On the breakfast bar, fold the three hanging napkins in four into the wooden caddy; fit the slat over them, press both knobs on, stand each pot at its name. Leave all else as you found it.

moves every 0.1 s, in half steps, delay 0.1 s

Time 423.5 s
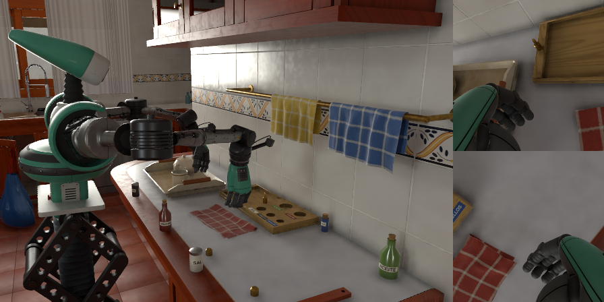C514 R507606542467564569529577442045t515517625i521577625m504577626r488577622l472579610e458546460 L474610619491598481453479414049t515485624i521421625m504421625r488421622l472418609e403554663

R508492486t500501500l500499500 L512502481506536493500
R506492487i500499500 L513502482504536494500
R506494487i501500500 L511502483505536496500
R507494489i500499500 L511502483505536496500
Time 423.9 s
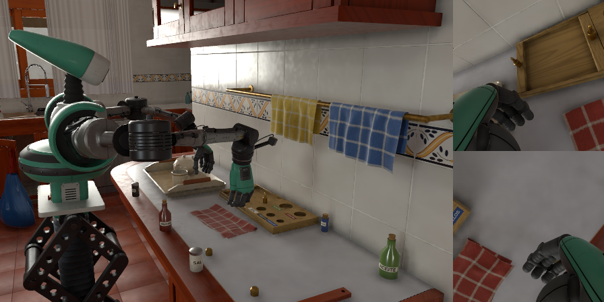C514 R508605539467564569529577442043t515518625i521576625m504576626r488577622l472579610e458546459 L477611615490599488432484429049t515485624i521421625m504421625r488421622l472418609e403553663

R507494489i500499500r500499500 L513502482504534494500
R507494489 L513502482502534495500
R507494489 L510502481503534497500e498496501
R507494491 L510502481501534497500e498494501
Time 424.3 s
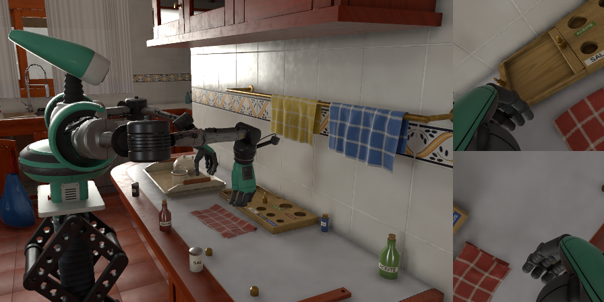C514 R510604537466564569529577442043t515518625i521576625m504576626r488576622l472579610e457546458 L479611611490599494415488448049t515485624i521421625m504421625r488421622l472418609e403554663

R507494491t500501500m500499500l500499500 L512502481500532496500
R505496490 L510504481500530496500
R505494492r500499500 L512504481501530497500
R505496492i500499500 L511504479501530497500
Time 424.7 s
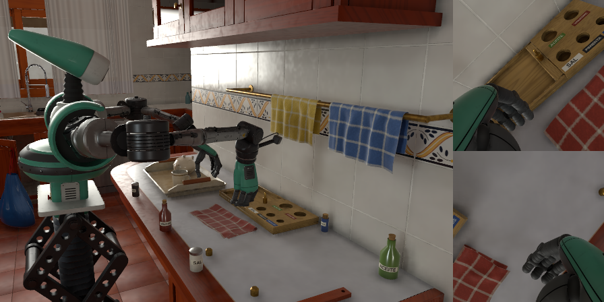C514 R511603535466564569529577442042t515518625i521576625m504575626r488576622l472578610e457546458 L481612607491600497405491469049t515485624i521421625m504421625r488421622l472418609e403553663

R505496492i500501500l500499500 L511504479500530496500
R505496492i500499500 L511506479499530496500
R506494493i500501500 L511508479499530496500
R506496493t500501500i500499500m500499500 L511510479499532496500
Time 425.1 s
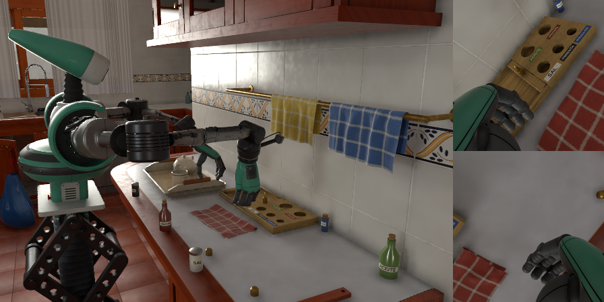C514 R512602533466564569529577442041t515519625i521575625m504575626r488575622l472577610e457546458 L484613603493600499401493491049t515485624i521421625m504421625r488421622l472418609e403555662

R504496494i500501500r500499500 L513510478499534496500e505502496
R504496492t500505499i500498500m500498499 L513510478499534496500
R504496492t500501500m500499500l500499500 L511512477499534496500
R504496494 L511514477499534496500
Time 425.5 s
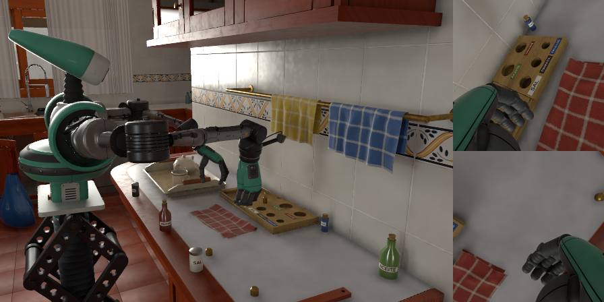C514 R513601531467564569529577442038t515521624i521575625m504574625r488574622l472577610e456546458 L487616599495600500401495515049t515485624i521421625m504421625r488421622l472418609e404556661

R504496494i500501500 L513516478499534496500
R504496494i500499500 L513518478499534498500
R504498494t500501500i501500500r500499500 L511520477499536498500
R504498494i500499500 L511522477499536496500
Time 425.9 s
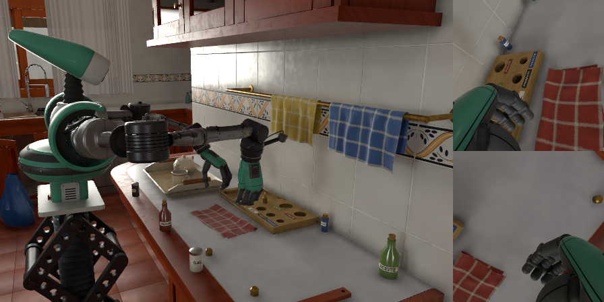C514 R514600530466564569529577442038t515520625i521574625m504573625r488574622l472576610e456546458 L490619594496600501408496539049t515485624i521421625m504421625r488421622l472418609e406559659

R504498494l500499500 L511524479499534496500
R504498494m500499500 L511524477499534498500
R504498494r500499500 L511526477499534498500e516516479
R504498492i500499500 L511530479499534498500
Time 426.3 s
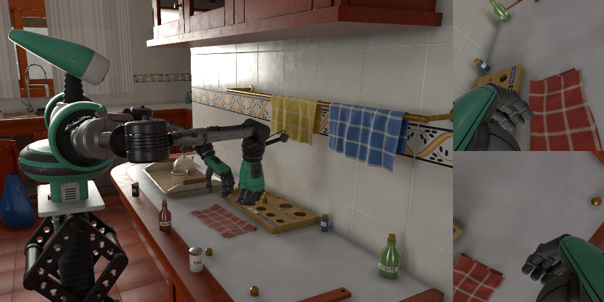C514 R515600529467564569529577442037t515521624i521573625m504573625r488573622l472575610e456546458 L492625589498600502421497561049t515485624i521421625m504421625r488421622l472418609e409563656

R504498492t500501500i500498500m500499500r500498500l500499500 L509536479500532500500
R504500492t500504500r500499500 L508552480498532501500
R502500495t500502500m500499500l500499500 L508564482499532498500
R500500496t500504500i500499500m500498500l500499500 L506558487499526498500
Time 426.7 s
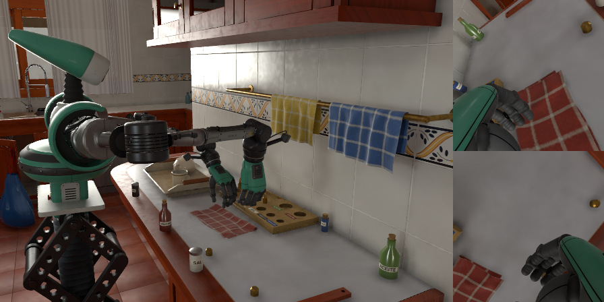C514 R516600527467564569529577442033t515523625i521571625m504572625r488572622l472575610e456546457 L494634585498600501438498578049t515485624i521421625m504421625r488421622l472418609e412569650

R501498497t500499500m500499500 L505536490499516498500
L500518496
L499506498500502500500
hold
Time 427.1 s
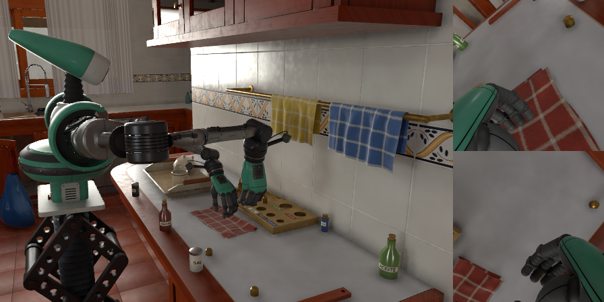C514 R517600527467564569529577442032t515523625i521571625m504571625r488572622l472574610e456546457 L495641583499600501446498584049t515485624i521421625m504421625r488421622l472418609e414575645

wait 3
L499498503
hold
hold
L500498500
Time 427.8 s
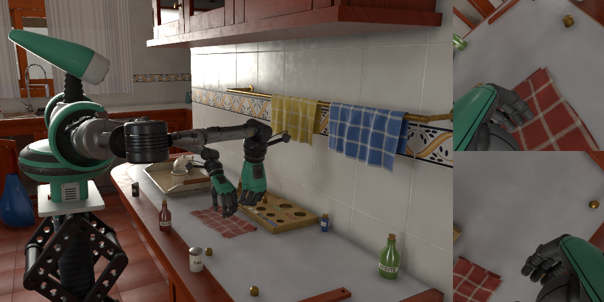C514 R516600527466564569529577442033t515522625i521571625m504571625r488572622l472574610e456546457 L495641583499600501446498584049t515485624i521421625m504421625r488421622l472418609e414575645

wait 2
L500502500
L500506500
L498512501
L499516503
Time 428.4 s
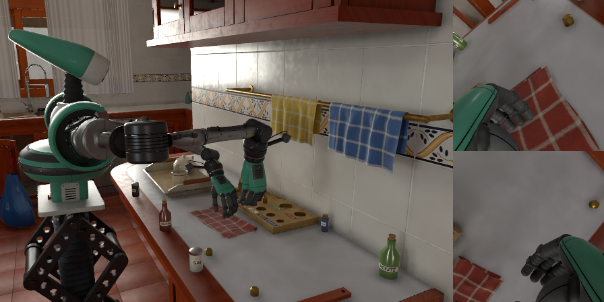C514 R516600527466564569529577442033t515522625i521571625m504571625r488572622l472574610e456546457 L495642583499600501446498584049t515485624i521421625m504421625r488421622l472418609e414576645

L501518502
L501518502
L501514502
L500508500
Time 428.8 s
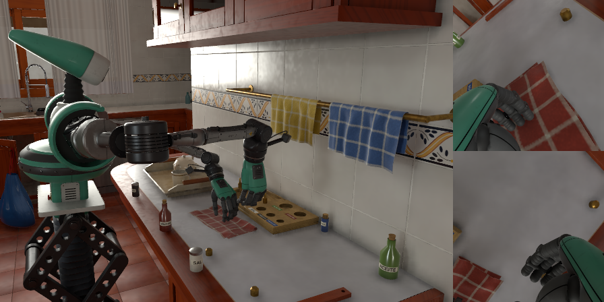C514 R516600527466564569529577442033t515522625i521571625m504571625r488572622l472574610e456546457 L495646584499600502446498584049t515485624i521421625m504421625r488421622l472418609e414578644

L500502500
hold
hold
L500502500
hold
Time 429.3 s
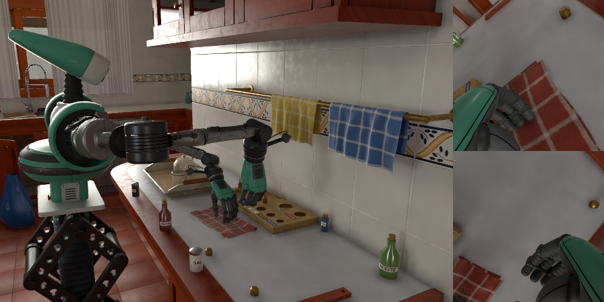C514 R516600527467564569529577442033t515522625i521571625m504571625r488572622l472574610e456546457 L495646584499600501446498584049t515485624i521421625m504421625r488421622l472418609e414578644

L500502500
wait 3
L500502500
hold
L497502499
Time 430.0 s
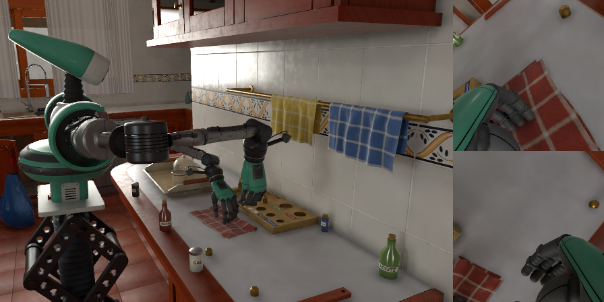C514 R516600527467564569529577442033t515522625i521571625m504571625r488572622l472574610e456546457 L495647584499600502446498584049t515485624i521421625m504421625r488421622l472418609e414579644

Le503492501
hold
L501500502
hold
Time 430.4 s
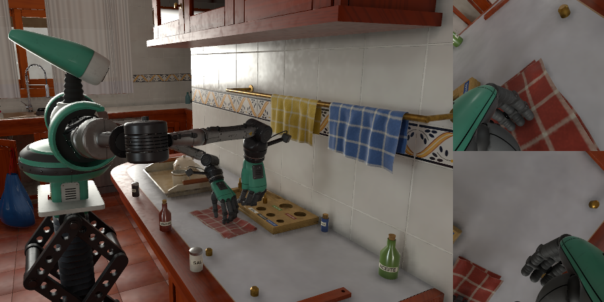C514 R516600527467564569529577442033t515522625i521571625m504571625r488572622l472574610e456546457 L495647584499600502446498584049t515485624i521421625m504421625r488421622l472418609e414578644

L500500500
hold
L500502500
hold
Lm501500501
hold
Li500499501
Lt500497500i500502500m500502500r500503500l501502500
Lt500495500i500505500m500505500r500505500l501504500
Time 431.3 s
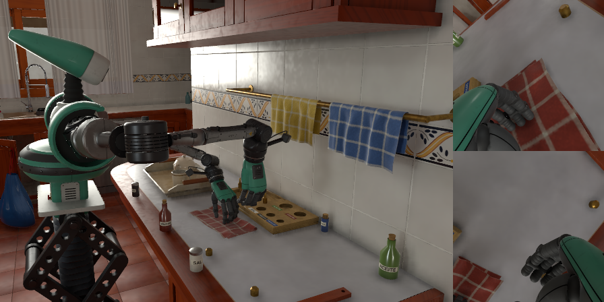C514 R516600527467564569529577442033t515522625i521571625m504571625r488572622l472574610e456546457 L495647584499600501446498584049t515485624i521421625m504421625r488421622l472418609e414578644

Lr500505500
L498502501t500499500i501500500m499500500r500505500l500505500
Lt501486497i500507499m500503499r500504500l500506500
Lt502473493i500514498m500507499r500503500
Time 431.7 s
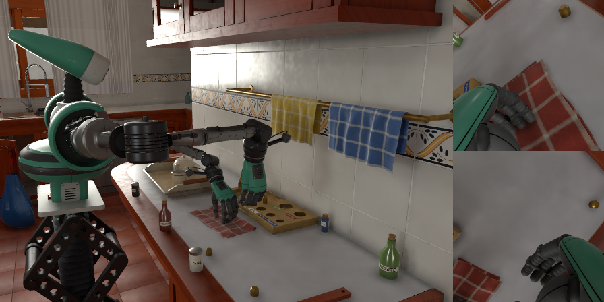C514 R516600527467564569529577442033t515522625i521571625m504571625r488572622l472574610e456546457 L495647584499600501446498584041t515481624i521425625m504425625r488427622l473424609e414578644

Lt503466489i499519496m500510498r500502500
Lt503472489i499517495m500510498r500504500l500504500
Lt498516506i500495502m500499501r500503500l500501500
Lt497519508i501493503r500504500l500504500
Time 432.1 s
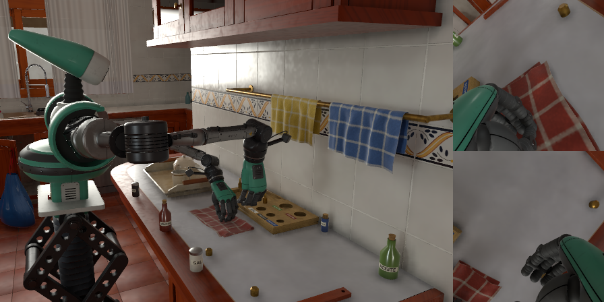C514 R516600527466564569529577442033t515522625i521571625m504571625r488572622l472574610e456546457 L495648584499600501446498584000t518449615i520441622m504436623r488431622l473429609e414578644

Lt498518508m500499502r500503500l500502500
Lt499503502i500501501m500502501r500506500l500505500
Li500502501m500503501l500505500
L500502500i500503500m500504500l500505500
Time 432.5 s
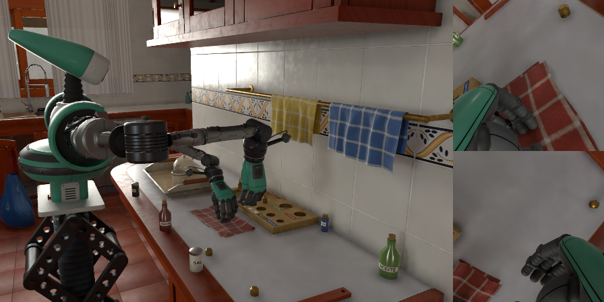C514 R516600527467564569529577442033t515522625i521571625m504571625r488572622l472574610e456546457 L495647584499600501446498584018t515468624i521436625m504434625r488436622l473433610e414578644

Li500503500m500504500
Li500501500m499500500r500503500l500503500
Lt501487496i500506498m500502499l500503500
Lt503476491i500512496m500505498r500503500l500503500
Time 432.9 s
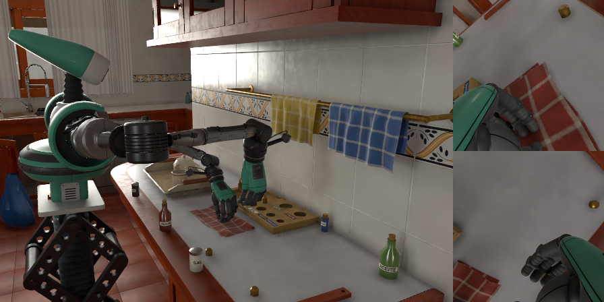C514 R516600527467564569529577442033t515522625i521571625m504571625r488572622l472574610e456546457 L495647584499600501446498584014t515467624i521439625m504437625r488440622l473438610e414578644

Lt504471487i499515494m501507497
Lt503476487i499514494m500508497r500502500
Lt504479488i499515494m500506498l500502500
Lt500511506i501500502m500499503r500505500l500506500
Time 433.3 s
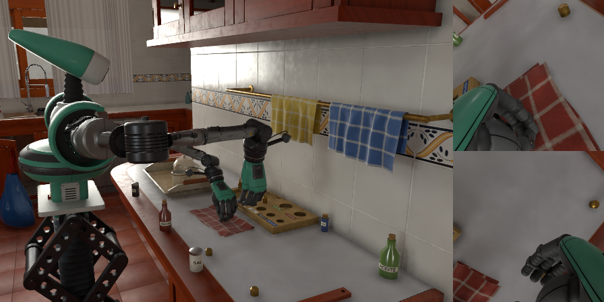C514 R516600527466564569529577442033t515522625i521571625m504571625r488572622l472574610e456546457 L495648584499600501446498584000t515450618i520444624m504444622r488442622l472440609e414578643

Lt500510506m500499503r500506500
Lt500507505i500502501m500501502r500506500l500506500
Lt500499502i500504501m500504501r500506499l500506500
Lt500496500i500504500m500504500r500505499
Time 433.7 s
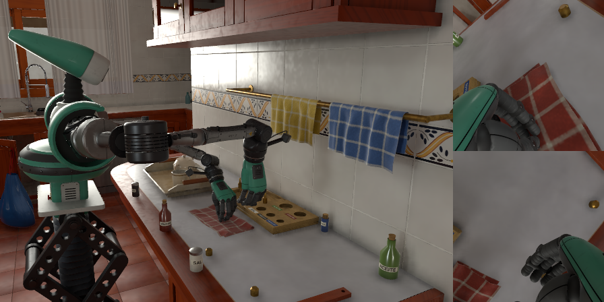C514 R516600527467564569529577442033t515522625i521571625m504571625r488572622l472574610e456546457 L495647584499600501446498584000t515459624i521446625m504444625r488449622l472447610e414578644

Lt500495500i500506499m500505500
Lt501495499i500506498m500505500r500502500
Lm500505500
Lt501494499i499504499
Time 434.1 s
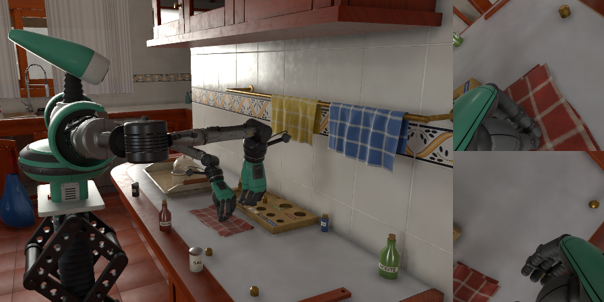C514 R516600527467564569529577442033t515522625i521571625m504571625r488572622l472574610e456546457 L495647584499600501446498584000t514457625i522449626m504449626r488453621l472451610e414578643

Lt503479492i498510496m500504497
Lt505464483i497518492m501507495
Lt507458476i497523488m501509494
Lt507462478i497523489
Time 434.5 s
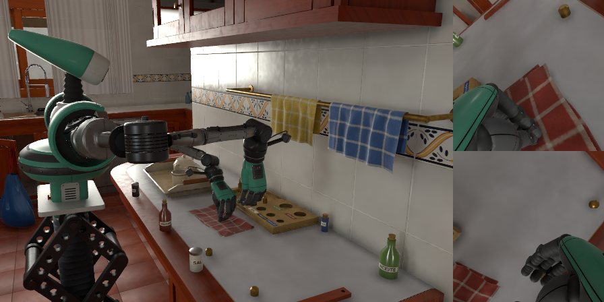C514 R516600527467564569529577442033t515522625i521571625m504571625r488572622l472574610e456546457 L495647584499600501446498584000t514451624i522449626m504450625r488453621l472451610e414578643

hold
hold
hold
Li497522489
L500500500
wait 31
L500498500
L500492500
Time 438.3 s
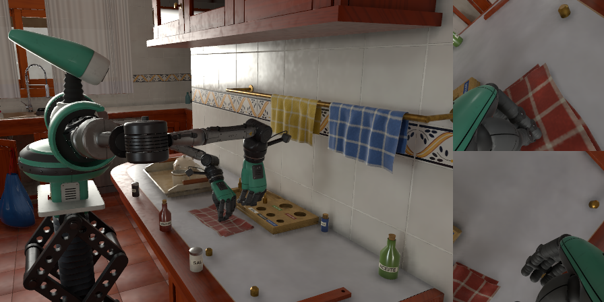C514 R516600527467564569529577442033t515522625i521571625m504571625r488572622l472574610e456546457 L495647584499600502446498584000t513449623i522450626m503450625r488453621l472451610e414578643

L499486503t507466480
L496482508497502497500t506478488i498513494m501505497r499495501l499496500
L492484514493504494500t503493496i499507497m501503498r500497500l500498500
L492490518494502496500t502512501i500493501m500495500r500492500l500493500
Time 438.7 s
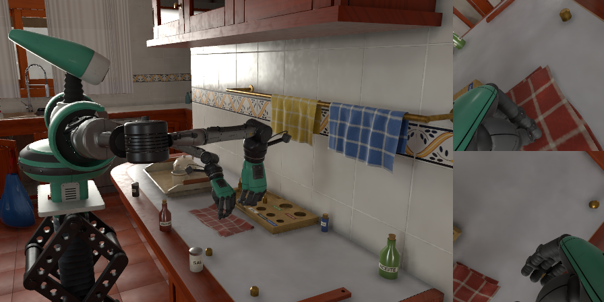C514 R517600527466564569529577442033t515522625i521571625m504571625r488572622l472574610e456546457 L494644584500600500447500585000t513449623i522449626m503449625r487451622l472449610e413577645

L491496516t501508501i500499500m500500501r500498500l501498500
L495498510t501512501i500493501m499494501r500494500l500493500
L499500503t500514501i500489501m499491501r500491500l500492500
Lt500517500i500485500m500485500r500490500l500486500
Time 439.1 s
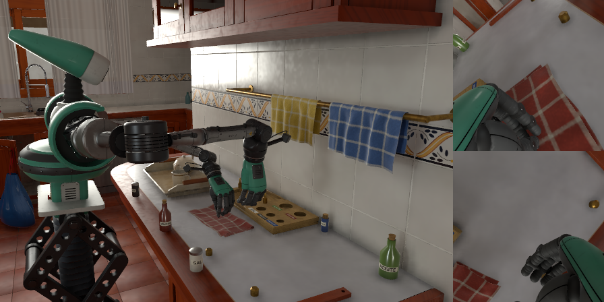C514 R516600527467564569529577442033t515522625i521571625m504571625r488572622l472574610e456546457 L493644587502600498448502585001t514460624i522444626m503445626r487445622l472443610e411578649

Lt500518500i499483500m501484500r500487500l501487500
Lt501518500i499484498m501483499r500486500l500485500
Li499489499l500487500
Lr500489500l500490499
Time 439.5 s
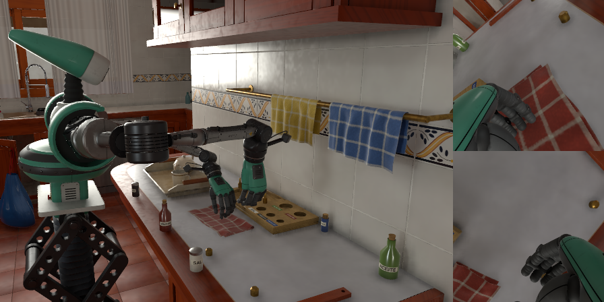C514 R516600527466564569529577442033t515522625i521571625m504571625r488572622l472574610e456546457 L493644587501600498448502585042t514482624i521424626m504425625r487429622l472426610e411578648

hold
hold
Ll500499500
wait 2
L500508500
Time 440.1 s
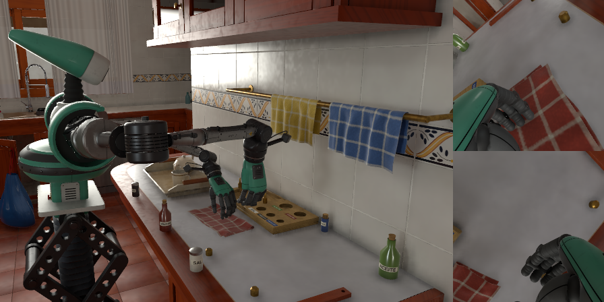C514 R516600527466564569529577442033t515522625i521571625m504571625r488572622l472574610e456546457 L493644587501600498448502585050t515486624i521421626m504421625r487421622l472418609e411578648

L500514500
L500516500
L500514500
L500512500
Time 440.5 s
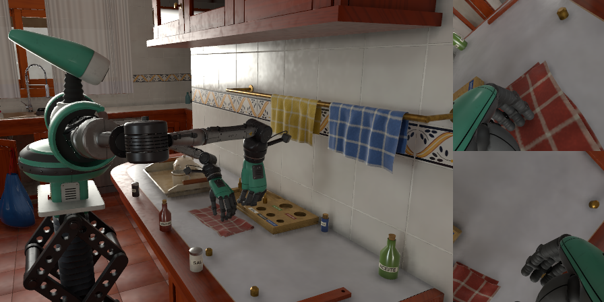C514 R516600527466564569529577442033t515522625i521571625m504571625r488572622l472574610e456546457 L493646587501600498448502585050t515486624i521421626m504421625r487421622l472418609e411579648

L500508500
L498506501
hold
hold
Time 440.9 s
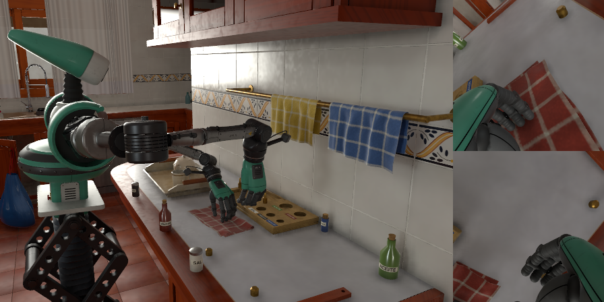C514 R516600527467564569529577442033t515522625i521571625m504571625r488572622l472574610e456546457 L493647587501600498448502585050t515486624i521421626m504421625r487421622l472418609e411579647

Lt500497501i500503500m500502501r500503500l500504500
Lt500495500i500502500m500501500r500506500l500506500
Lt501483498i500508499m501504499l500506500
Lt500496500i500502500m500502500r500501500l500501500
Lt501490499i500507499m500504500r500504500l500504500
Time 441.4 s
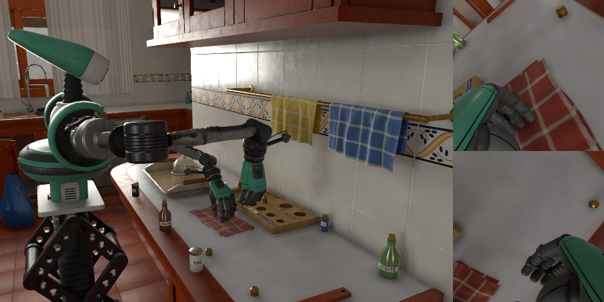C514 R516600527467564569529577442033t515522625i521571625m504571625r488572622l472574610e456546457 L493647587501600499448502585038t515478624i521426625m504424625r487426622l472424609e411579647

Lt500506501i500498500m500500501r500499500l500499500
Lt500502501i500502500m500502500r500502500l500503500
Lt500501500m500501500r500504500l500504500
Lt501493499i500505499m500503499l500505500
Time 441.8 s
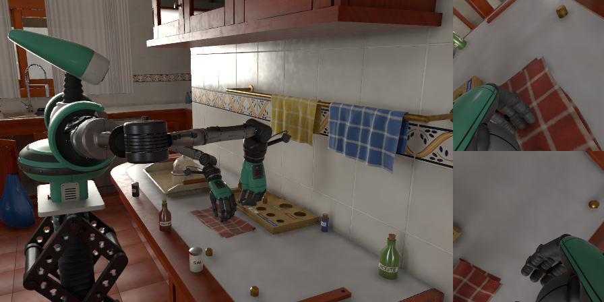C514 R516600527467564569529577442033t515522625i521571625m504571625r488572622l472574610e456546457 L493647587501600498448502585036t515477624i521427625m504426625r487427622l472425609e411579647

Lt500501500i500500501m500501500r500502500l500501500
Lt501492499i500503500m500502500r500502500l500502500
Lt500503501i500499500r500498500l500498500
Lt500500501i500502500m500501500r500503500l500503500
